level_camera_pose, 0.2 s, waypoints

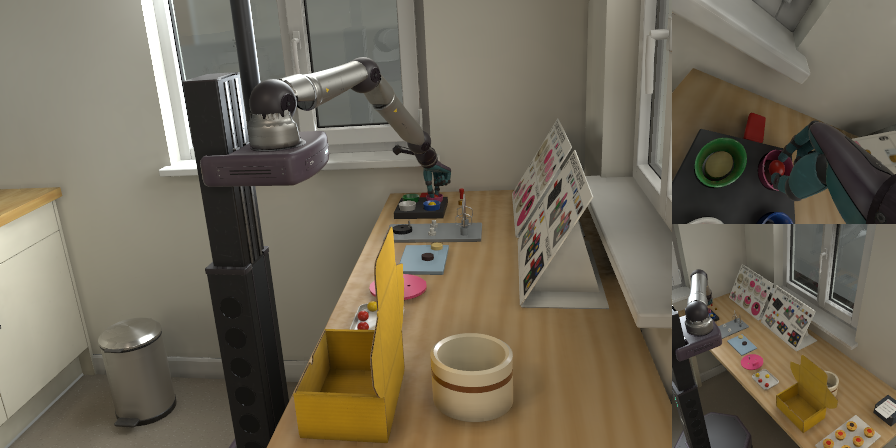R 274 670 2189, 0 100 0, 58 0 81, 10, tips 15 28 125, 16 62 126, 6 44 68, -10 41 61, -21 40 55. Base. Camera 719, -3 32 95, 100 10 0
R569668797500600500558500581010t500500500i500500500m500500500r500500500l500500500 B500500500

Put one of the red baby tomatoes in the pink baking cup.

R569668797500600500558500581013t500499500i500503500l501499501
